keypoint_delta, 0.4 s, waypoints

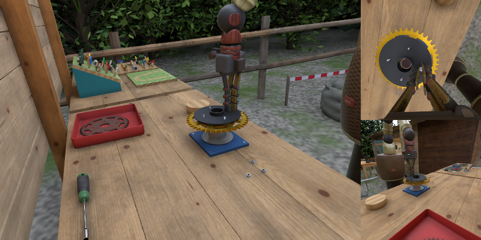R 146 309 772, -1 100 0, 76 1 65, 7. Base. Camera 435, -3 41 91, 100 8 0

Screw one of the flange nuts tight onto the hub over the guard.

R503522501500500513499500487 B500500500
